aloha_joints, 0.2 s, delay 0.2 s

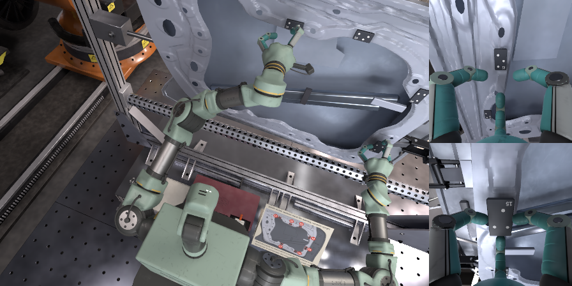R joints 51 72 -43 93 24 -21 4, 670 -520 1272, 100 -1 0, 0 87 50, 44, tips 0 -31 132, 27 15 132, -25 15 132. L joints 116 -4 -55 71 54 -112 120, 630 -41 1647, 100 4 0, 2 -50 -86, 47, tips 0 32 133, 28 -16 133, -27 -16 132. Torso joints 474. Base. Camera -107 -81 2155, 51 16 -85, 37 -93 4
[2.029, -0.064, -0.963, 1.244, 0.949, -1.954, 2.088, 0.33, 0.000, 0.032, 0.133, 0.028, -0.016, 0.133, -0.027, -0.016, 0.132, 0.882, 1.260, -0.744, 1.621, 0.425, -0.359, 0.061, 0.31, 0.000, -0.031, 0.132, 0.027, 0.015, 0.132, -0.025, 0.015, 0.132, 0.474, 0.000, 0.000, 0.000]

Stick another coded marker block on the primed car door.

[2.029, -0.064, -0.963, 1.244, 0.949, -1.955, 2.089, 0.33, 0.000, 0.032, 0.133, 0.028, -0.016, 0.133, -0.027, -0.015, 0.133, 0.881, 1.260, -0.744, 1.616, 0.423, -0.352, 0.059, 0.20, 0.000, -0.027, 0.131, 0.023, 0.011, 0.131, -0.023, 0.013, 0.131, 0.474, 0.000, 0.000, 0.000]
